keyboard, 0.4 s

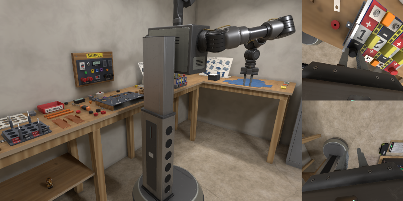R 695 288 1294, 0 100 0, 90 0 -44, 27. L 267 350 1935, 0 100 1, 41 -1 91, 24. Base. Camera 1321, 0 30 95, 100 0 0

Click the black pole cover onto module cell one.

L> f1 x24
